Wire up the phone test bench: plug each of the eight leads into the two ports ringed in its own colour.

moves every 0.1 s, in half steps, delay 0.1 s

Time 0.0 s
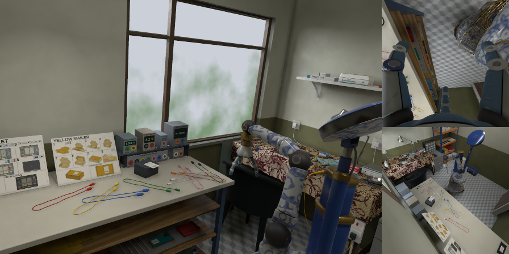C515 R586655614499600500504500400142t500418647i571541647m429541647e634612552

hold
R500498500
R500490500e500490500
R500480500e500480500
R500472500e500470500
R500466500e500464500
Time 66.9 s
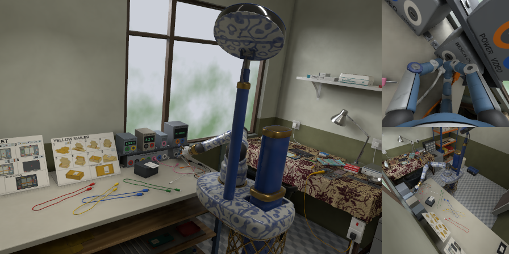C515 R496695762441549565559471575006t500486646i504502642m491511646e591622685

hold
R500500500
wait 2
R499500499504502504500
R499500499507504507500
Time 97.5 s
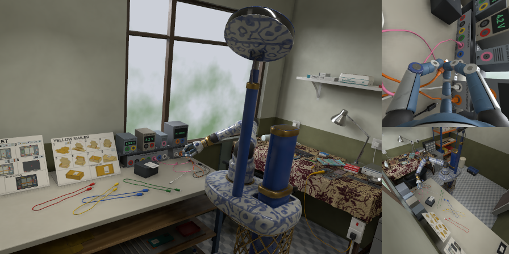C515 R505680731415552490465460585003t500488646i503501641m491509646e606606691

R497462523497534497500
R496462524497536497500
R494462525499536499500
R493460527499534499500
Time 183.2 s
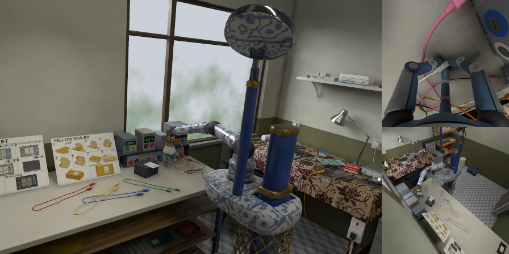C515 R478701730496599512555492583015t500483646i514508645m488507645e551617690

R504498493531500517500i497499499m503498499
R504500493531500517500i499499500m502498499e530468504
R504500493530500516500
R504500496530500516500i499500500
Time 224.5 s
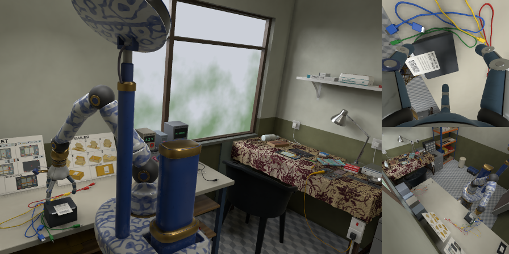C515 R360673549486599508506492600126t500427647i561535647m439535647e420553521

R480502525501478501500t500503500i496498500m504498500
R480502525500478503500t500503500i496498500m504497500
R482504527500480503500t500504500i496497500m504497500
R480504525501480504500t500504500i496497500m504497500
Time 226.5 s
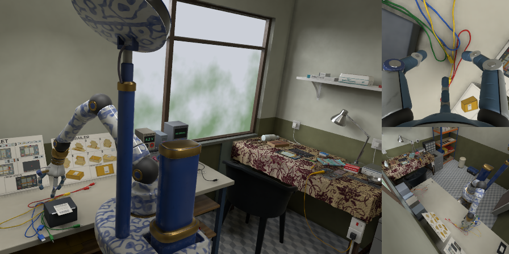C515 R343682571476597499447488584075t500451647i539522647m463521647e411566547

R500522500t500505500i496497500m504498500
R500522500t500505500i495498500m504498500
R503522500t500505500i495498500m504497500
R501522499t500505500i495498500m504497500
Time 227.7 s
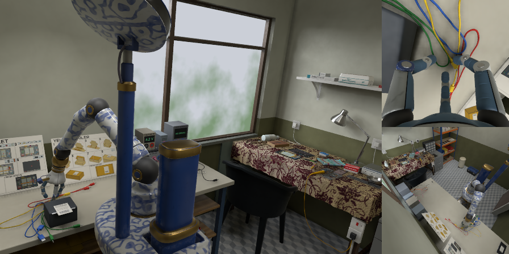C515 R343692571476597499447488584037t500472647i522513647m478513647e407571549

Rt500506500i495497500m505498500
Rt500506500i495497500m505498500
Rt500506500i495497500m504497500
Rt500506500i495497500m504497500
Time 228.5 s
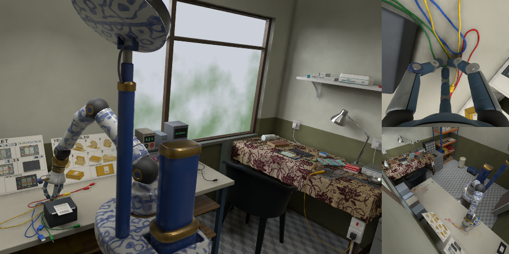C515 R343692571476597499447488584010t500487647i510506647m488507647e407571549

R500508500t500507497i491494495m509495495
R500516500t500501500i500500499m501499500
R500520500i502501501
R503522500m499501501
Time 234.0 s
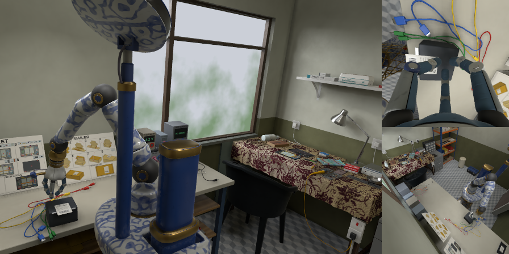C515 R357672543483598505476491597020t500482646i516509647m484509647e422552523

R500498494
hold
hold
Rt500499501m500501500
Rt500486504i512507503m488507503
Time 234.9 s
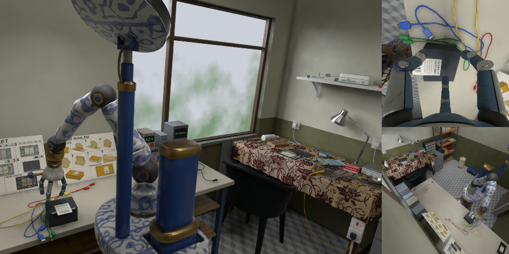C515 R357671541483598505477491597102t500439651i550529652m450529652e422552521

Rt500476485
Rt500492493
Ri503502497
hold
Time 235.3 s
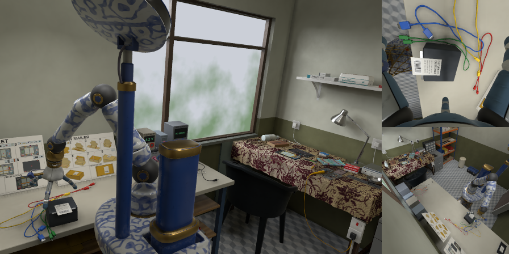C515 R357671541483598505477491597142t500391629i594554630m406554630e422552521

R501500501500502500500t500512509i496498503m503498502
R503502503500508500500i490494507m509495506
R507502504499514499500t500511509i489493509m511494508
R510504504500520497500i490494508m510494508
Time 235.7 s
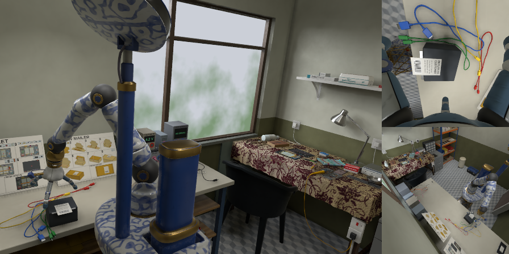C515 R357671541483598506480491597142t500400635i591552632m409553632e422552521

R513506507501528499500t500504503i497499502m503498502
R516506507500532500500i496498502m504498503
R517506508499534499500t500503501i494497503m505497503
R516508510500534497500t500499500i499499501m501499501
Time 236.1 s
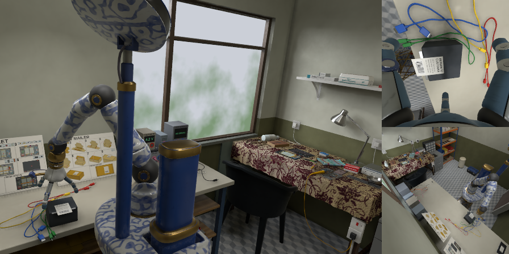C515 R360673542486599508499492600142t500406639i582548638m417548638e421552519

R516508510500536497500t500502501i498498502m503498502
R517508508499536499500t500499500i502501499m499500500
R517508508499534499500t500501500i501500500m500501500
R514508508499528499500m499501500
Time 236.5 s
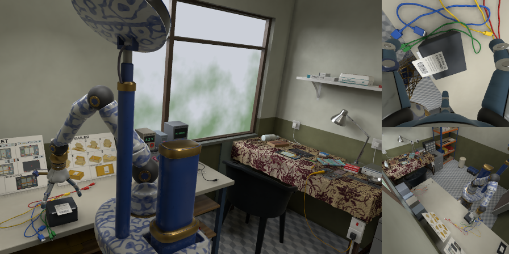C515 R363674545489599510525493597142t500407640i580546640m420546640e420553517

R513512507500524500500t500501500i499500500m501499500
R508522506500516500500t500505503i493496504m507496504
R504530504500510500500t500501501i498499501m502499501
R500534503t500503502i493496504m507496504
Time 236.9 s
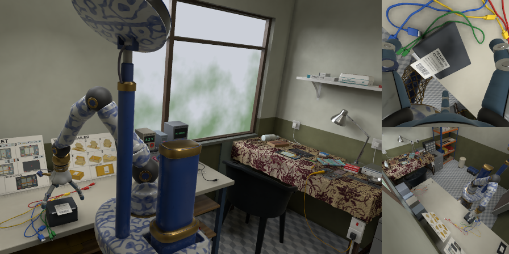C515 R366678546492599511542493591142t500409640i579545641m421545641e419554516

R501534501t500498499i502501499m498501499
R500534500t500499500
R499532501t500502502i500500501m500500501
R497530506t500505503i497499502m503498502
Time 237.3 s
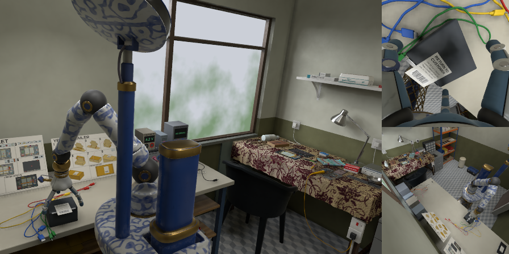C515 R366685546492599511544493590142t500409641i577544642m423545642e413558516

R497530506t500506504i496498503m504498503
R496526507500500500500t500505503i496498503m504498503
R496520507t500505501i493496503m507496503
R497512506t500517505i477486507m523486507
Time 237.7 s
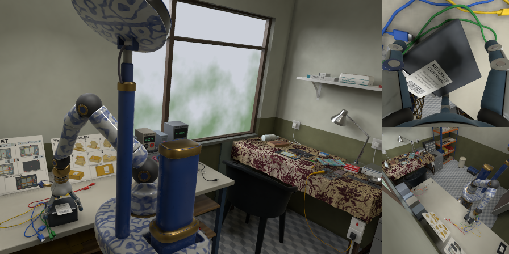C515 R365692548492599511544493590142t500414645i574543645m426543645e409562518

Rt500522506i472484506m528483507
Rt500528506i467481504m535479506
Rt500540505i459476496m549469501
Rt500539504i463479495m548467500
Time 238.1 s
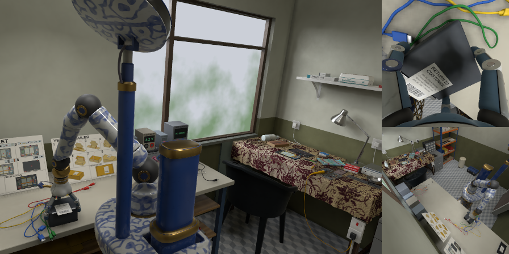C515 R365692547492599510544494590129t500420646i552530651m434541646e408562519

Ri463478494m546466500
Rm544465500
hold
Rm543464500
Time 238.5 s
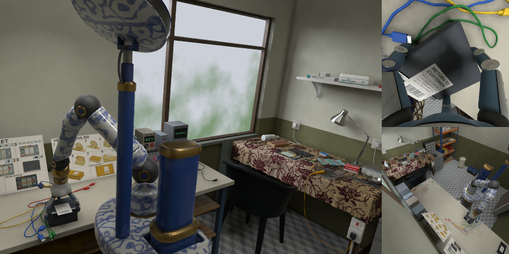C515 R365693547493599512545493589123t500424646i550529651m438541646e408563518

Rm542463500
hold
R500500506
R500490506m541462500
R500478506
R500464506
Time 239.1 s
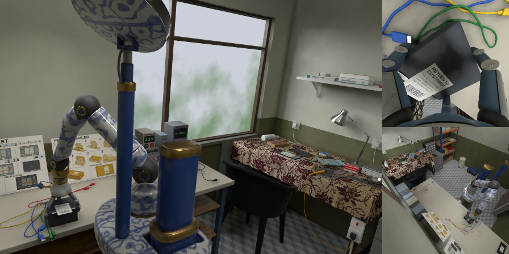C515 R365692547493599512544492589123t500423646i550529651m438541646e408562517

R500450503m547468500
R500446500
R500434497
R500440497
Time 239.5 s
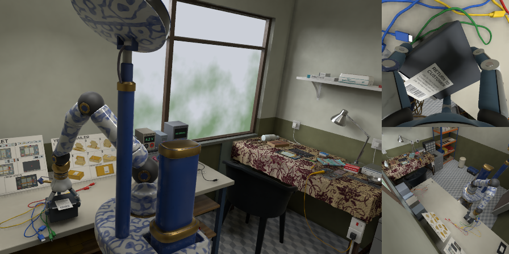C515 R365686548492599511544493590122t500424646i550529652m440542646e412559517

R501456499
hold
R500484500
hold
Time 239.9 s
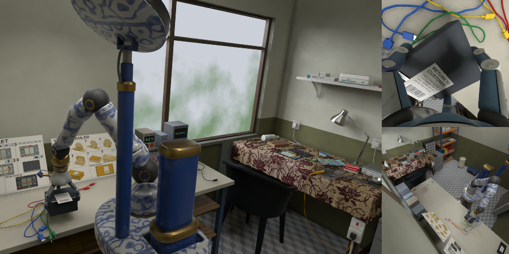C515 R365679548492599511544493590122t500424646i551529652m441543646e417555516

hold
hold
R514486508
R531486520
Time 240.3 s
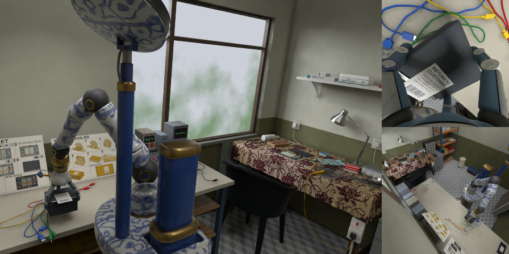C515 R365679548492599511544493590122t500424646i551528652m441543646e417555516

R551486534
R564486544500498500500
R572488549
R576488551
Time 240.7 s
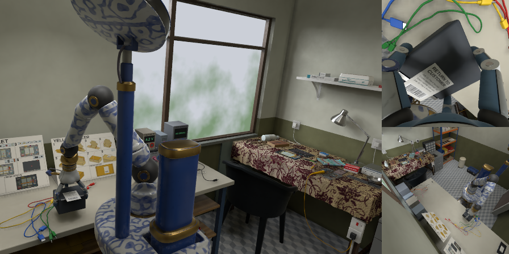C515 R374679555492599511543493590122t500424646i551528652m441543646e421553521

R578488552499500499500
R576488551
R574488551
R574488551500498500500
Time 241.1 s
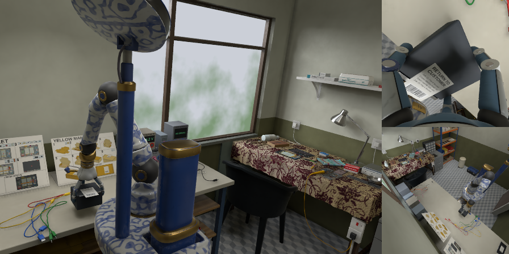C515 R390679567492599511542494590122t500424646i551528652m441543646e428549529

R575486552
R575486552
R575488549
R576488551
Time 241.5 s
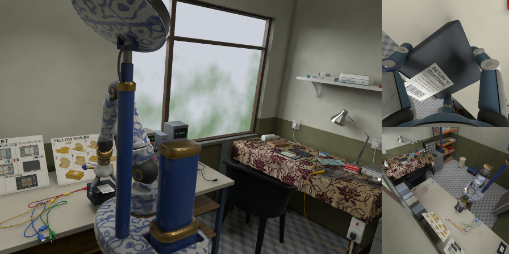C515 R406679578492599511541494591122t500424646i551528652m441543646e435547537

R575488552500498500500
R574488554
R574488554
R574488551
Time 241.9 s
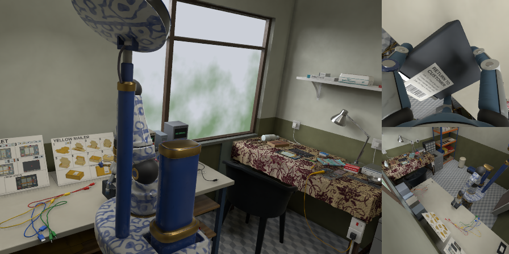C515 R422679590491599510540494591122t500424646i551528652m441543646e443547545

R575488549
R574488551500498500500
R574488554
R574488551e540514531
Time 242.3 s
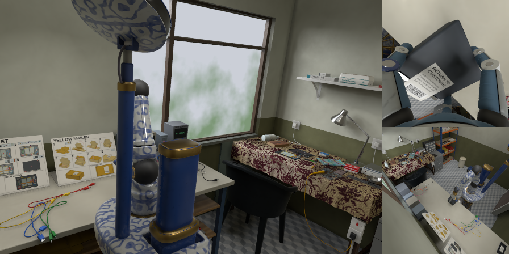C515 R438679601491599510540494592122t500424646i551528652m441543646e450548552

R575488552e540514531
R574486551e534516528
R575486552503498500500e531518528
R576486551e531520528
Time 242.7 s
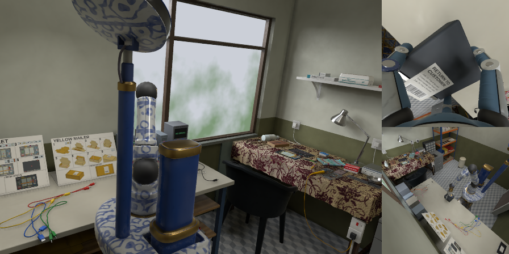C515 R452680612492599510539494592122t500424646i551528652m441543646e458551560

R572488549
R567492547
R555496538
R542498528
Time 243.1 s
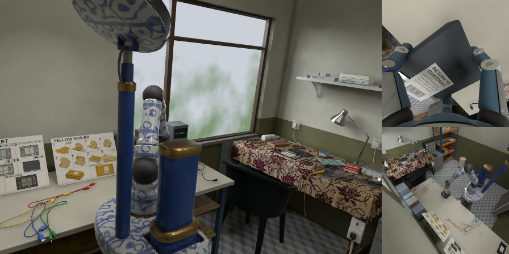C515 R468680623491599510538494592122t500424646i551528652m441543646e465555567

R535500524
R534500523
R534502523
R534504523
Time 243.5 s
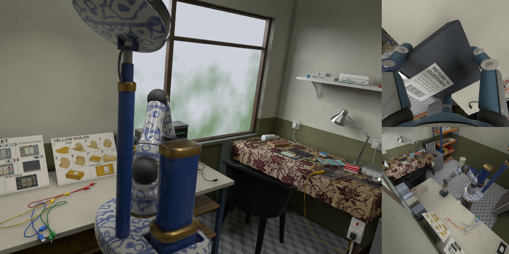C515 R479683631492599510538494592122t500425646i551528652m441543646e469560573

R530504518
R523500514
R514494506
hold
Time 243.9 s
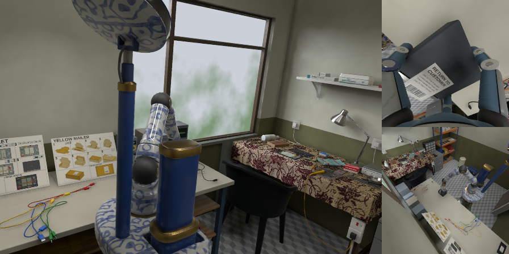C515 R484686635492599510538494592122t500425646i551529652m441543646e472564578

hold
hold
hold
hold
R500484497
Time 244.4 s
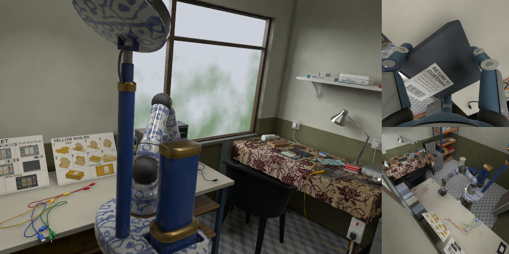C515 R486687635492599511538493592122t500425646i551529652m441543646e473564578

hold
R500484497
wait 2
R500488497
R500492497
R500496497
R501498499
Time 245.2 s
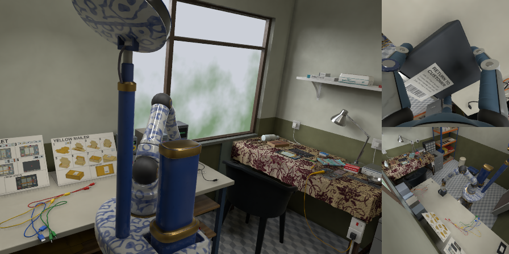C515 R485687635492599511538493592122t500425646i551529652m441543646e473564578

R501498499
R500496497
R500496497
R500496497
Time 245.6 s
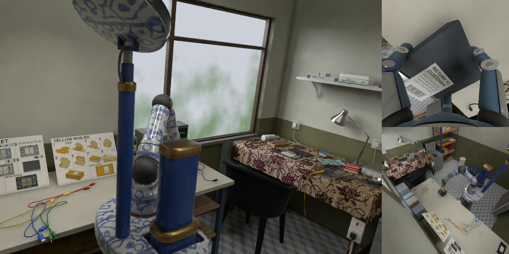C515 R486690635492599511538493592122t500425646i551529652m441543646e473566579

R501496499
R500496497
R500498497
R500502500
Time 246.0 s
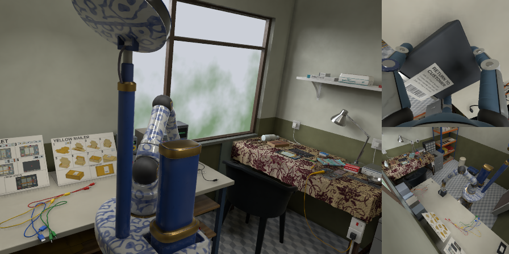C515 R485692635492599511538493592122t500424646i551528652m441543646e474567580

R500486500
hold
R501488501
hold
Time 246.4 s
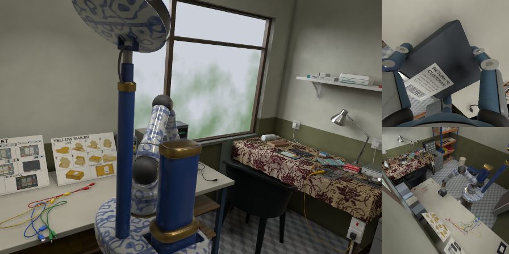C515 R485692635492599512538492592122t500424646i551528652m441543646e473566580

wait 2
R500490500
R500494500
R500496500
R500498500
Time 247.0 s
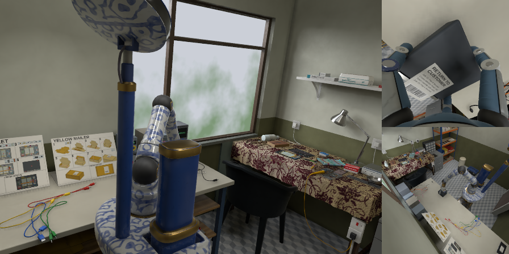C515 R485692635492599511538492592122t500424646i551528652m441543646e474567580

hold
hold
R501496501496498501500
hold
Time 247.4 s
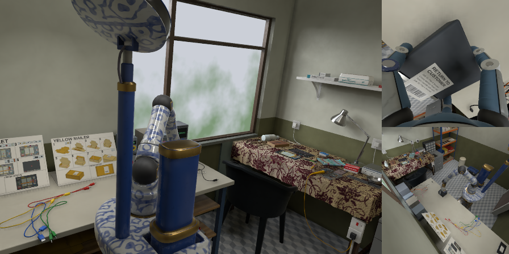C515 R485692635492599512539492592122t500424646i551528652m442543646e474566580

hold
hold
R500488500500500500500
hold
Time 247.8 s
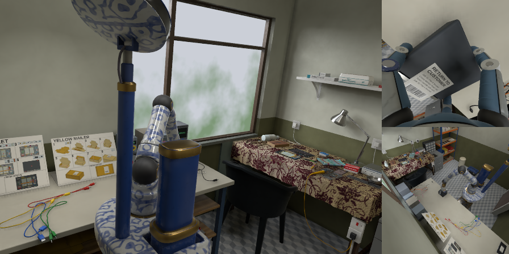C515 R485692635492599512538492592122t500424646i551528652m442543646e474566580

hold
hold
R501486499500500500500
hold
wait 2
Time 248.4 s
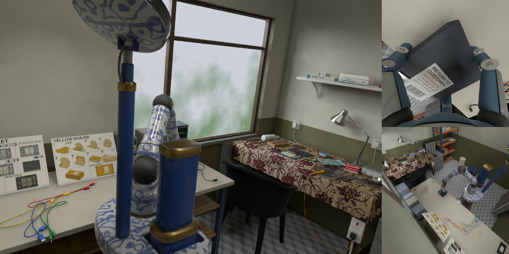C515 R485692635492599513538491592122t500424646i551528652m442543646e474566579

hold
R499500499t500518504i480489500m523483505
Rt500501500i500500501m500500501
Rt500499500i500501500m499500501
Ri500501500m500499501
